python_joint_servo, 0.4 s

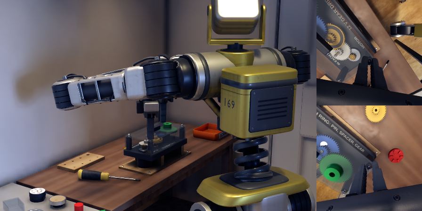R joints 83 10 -86 68 -98 90 154, 515 -22 127, 1 0 -100, 99 -10 1, 13. L joints 74 39 -79 124 -100 97 152, 337 111 130, 0 0 -100, -93 36 0, 8. Torso joints 378. Base. Camera -1038 776 600, 87 -44 -24, -45 -89 0
right.servo_j([1.447, 0.178, -1.496, 1.195, -1.708, 1.572, 2.687])
right.gripper.move(0.013)
left.servo_j([1.283, 0.678, -1.386, 2.165, -1.754, 1.694, 2.658])
left.gripper.move(0.008)
torso.move(0.378)
base.move(0.000, 0.000, 0.000)

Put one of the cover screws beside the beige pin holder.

right.servo_j([1.454, 0.181, -1.492, 1.200, -1.703, 1.580, 2.689])
left.servo_j([1.291, 0.675, -1.380, 2.168, -1.745, 1.702, 2.668])
left.gripper.move(0.000)
